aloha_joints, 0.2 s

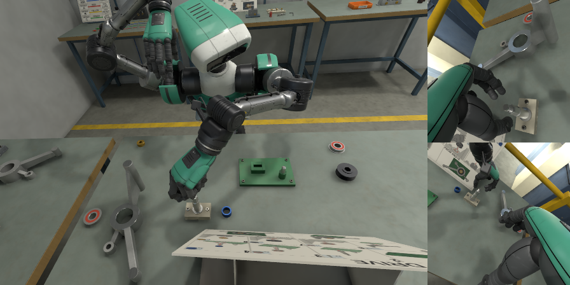R joints 164 40 -73 102 -71 113 -112, 381 -107 314, -1 1 -100, 100 0 -1, 96, tips 15 -12 123, 21 106 124, 4 106 125, -13 107 122, -28 104 102. L joints 128 12 -82 54 103 -73 -10, 677 -38 122, 0 1 -100, -57 82 0, 36, tips 15 -21 124, 24 -72 125, 6 -72 125, -10 -40 66, -21 -39 60. Torso joints 86. Base. Camera 980 77 573, -72 -11 -69, -6 99 -9
[2.235, 0.203, -1.428, 0.942, 1.806, -1.270, -0.182, 0.38, 0.015, -0.021, 0.124, 0.024, -0.072, 0.125, 0.006, -0.072, 0.125, -0.010, -0.040, 0.066, -0.021, -0.039, 0.060, 2.859, 0.701, -1.276, 1.780, -1.232, 1.976, -1.954, 1.00, 0.015, -0.012, 0.123, 0.021, 0.106, 0.124, 0.004, 0.106, 0.125, -0.013, 0.107, 0.122, -0.028, 0.104, 0.102, 0.086, 0.000, 0.000, 0.000]

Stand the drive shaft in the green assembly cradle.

[2.206, 0.245, -1.466, 1.024, 1.799, -1.212, -0.157, 0.38, 0.015, -0.021, 0.124, 0.024, -0.073, 0.125, 0.006, -0.072, 0.125, -0.010, -0.040, 0.067, -0.021, -0.039, 0.060, 2.861, 0.700, -1.275, 1.779, -1.231, 1.977, -1.953, 1.00, 0.015, -0.012, 0.123, 0.021, 0.106, 0.124, 0.004, 0.106, 0.125, -0.013, 0.107, 0.122, -0.028, 0.104, 0.102, 0.086, 0.000, 0.000, 0.000]
